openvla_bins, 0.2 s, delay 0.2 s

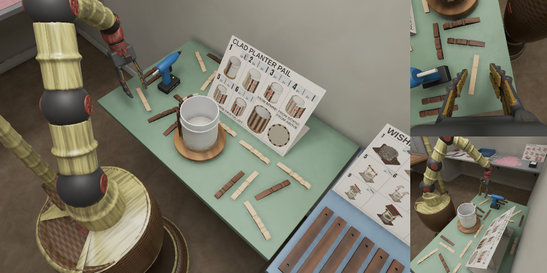R -286 -200 1221, 23 76 61, -79 51 -34, 59. Base. Camera 1001, 0 -55 -83

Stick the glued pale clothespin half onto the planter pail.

144 92 140 101 143 99 155 128 128 128
